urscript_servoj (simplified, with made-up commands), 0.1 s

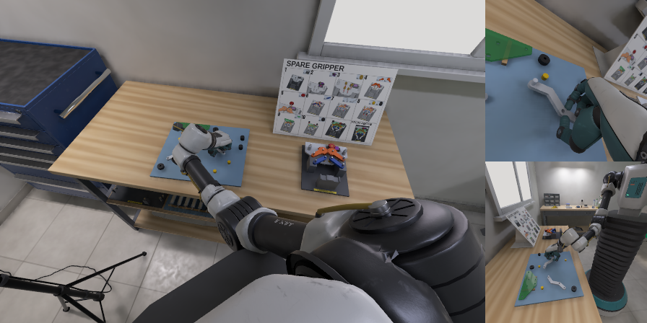R joints 32 -9 55 -46 -75 77, 575 -247 823, 2 -4 -100, 42 -91 4, 2, tips 18 33 106, 19 58 108, 7 43 66, -10 41 59, -21 41 53. Torso joints 400. Base. Head -31 53. Camera 61 -41 1494, 51 -31 -80, -52 -85 1
servoj([0.5529, -0.1506, 0.9550, -0.7997, -1.3003, 1.3462])
rq_move(249)
set_thumb([0.018, 0.033, 0.106])
set_index([0.019, 0.058, 0.108])
set_middle([0.007, 0.043, 0.066])
set_ring([-0.010, 0.041, 0.059])
set_little([-0.021, 0.041, 0.053])
set_torso([0.400])
set_base([0.000, 0.000, 0.0000])
set_head([-0.5478, 0.9221])

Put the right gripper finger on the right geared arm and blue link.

servoj([0.4685, -0.1401, 1.1475, -0.7758, -1.3661, 1.2549])
rq_move(255)
set_thumb([0.019, 0.042, 0.101])
set_index([0.020, 0.048, 0.103])
set_middle([0.007, 0.043, 0.064])
set_ring([-0.010, 0.041, 0.058])
set_little([-0.021, 0.041, 0.052])
set_head([-0.5466, 0.9219])
